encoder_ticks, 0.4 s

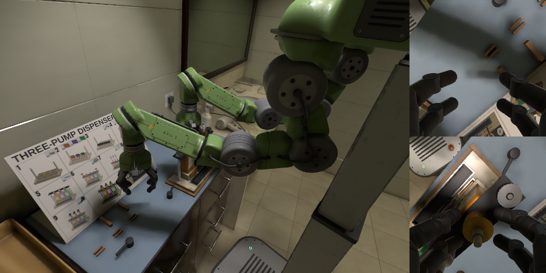R joints -48 16 50 50 112 157 99, 419 183 187, 0 0 -100, 49 87 0, 36, tips 19 -26 147, 18 26 146, -18 27 146, -18 -27 147. L joints 35 -30 89 48 52 -137 -105, 394 417 132, 0 0 -100, 53 85 0, 48, tips 18 32 147, 18 -32 146, -18 -32 147, -18 32 147. Torso joints 763. Base. Camera -80 652 650, 56 -64 -52, -72 -69 8
1498,2235,2623,2613,3321,3838,3177,36,19,-26,147,18,26,146,-18,27,146,-18,-27,147,2445,1706,3062,2598,2638,489,849,48,18,32,147,18,-32,146,-18,-32,147,-18,32,147,763,0,0,2048

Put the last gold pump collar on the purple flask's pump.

1536,2229,2819,2446,3241,3929,3112,37,18,-26,147,18,26,146,-18,27,146,-18,-26,146,2310,1702,3039,2653,2616,502,1092,48,18,32,147,18,-32,146,-18,-32,147,-18,32,146,765,0,0,2048
